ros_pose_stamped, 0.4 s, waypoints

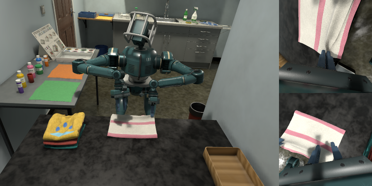R 517 -112 863, 41 14 -90, 58 -80 14, 35. L 451 91 774, 53 0 -85, -85 0 -53, 4. Base. Camera 1429 -74 1540, -85 6 -52, 2 100 8
right_pose: {position: {x: 0.5170, y: -0.1120, z: 0.8626}, orientation: {x: 0.923, y: 0.314, z: 0.222, w: 0.002}}
right_gripper: {position: 0.0349}
left_pose: {position: {x: 0.4507, y: 0.0914, z: 0.7739}, orientation: {x: -0.680, y: 0.678, z: -0.196, w: 0.197}}
left_gripper: {position: 0.0044}
base: {forward: 0.0000, left: 0.0000, turn_left: 0.000}

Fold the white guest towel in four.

right_pose: {position: {x: 0.5166, y: -0.1120, z: 0.8626}, orientation: {x: 0.923, y: 0.314, z: 0.221, w: 0.002}}
left_pose: {position: {x: 0.4472, y: 0.0923, z: 0.7822}, orientation: {x: -0.680, y: 0.678, z: -0.197, w: 0.197}}
left_gripper: {position: 0.0005}
